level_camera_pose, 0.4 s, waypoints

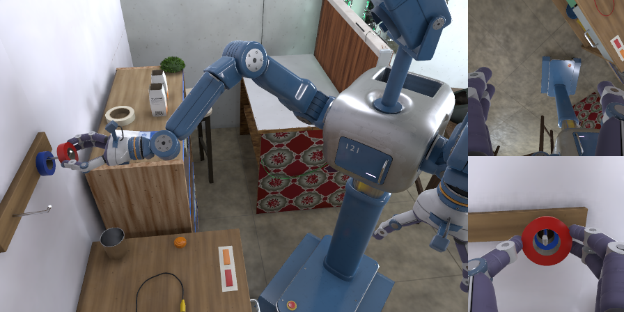R -406 560 658, -99 3 -10, -10 0 99, 53, tips 0 -35 145, 12 35 146, -12 35 146. L 327 520 342, 0 100 0, -78 0 62, 126, tips 0 75 145, 12 -74 147, -12 -74 147. Camera 1901, 0 65 76, 100 0 0
R398640415401503490490500599053t500500500i500500500m500500500 L582630335500600500422500562126t500500500i500500500m500500500

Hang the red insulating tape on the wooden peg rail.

R391643414402486489489500599038t500514497i500490498m500488498
